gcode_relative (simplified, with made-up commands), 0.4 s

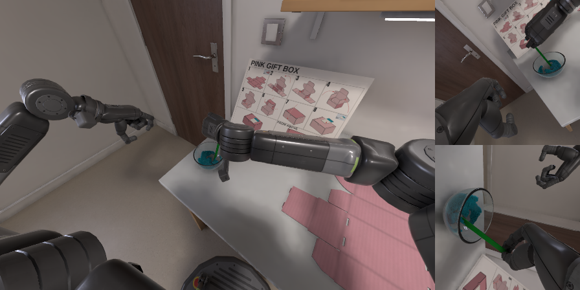R 516 206 928, 84 0 -54, 0 100 0, 0, tips 15 40 123, 22 51 125, 7 50 125, -10 43 56, -22 42 51. L 369 432 953, 8 -2 -100, -96 26 -8, 22, tips 16 -21 107, 16 -73 108, 6 -44 74, -10 -40 66, -22 -39 59. Base. Head 24 38. Camera 148 38 1271, 61 32 -73, 40 -91 -6

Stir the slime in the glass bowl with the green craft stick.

T1 G91 G1 X6.4 Y21.3 Z-0.4 A0.0 B0.0 C0.0 S0.2
T2 G91 G1 X0.0 Y0.0 Z0.0 A0.0 B0.0 C0.0 S22.0
